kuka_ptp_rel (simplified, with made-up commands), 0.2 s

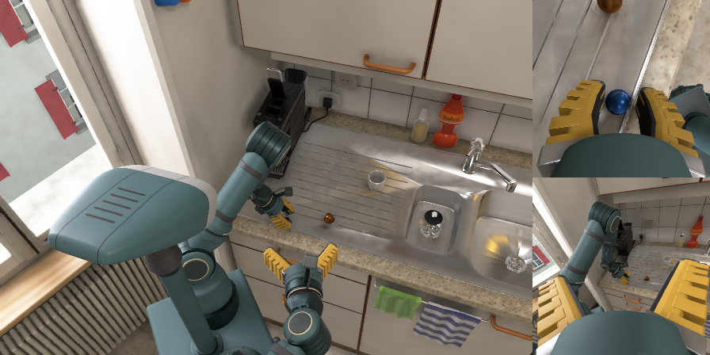R joints -34 -39 -9 133 46 44 109, 269 -73 548, 35 92 -19, 93 -36 -1, 87. L joints -7 46 -60 136 103 56 13, 396 337 34, 48 -31 -82, -53 -85 1, 38. Torso joints 187. Camera 73 -557 1434, 18 60 -78, 92 -38 -8

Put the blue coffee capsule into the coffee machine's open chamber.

L: PTP_REL {A1 1.02, A2 1.16, A3 0.92, A4 -0.40, A5 1.07, A6 0.48, A7 -0.88}
L: GRIP(35.9)
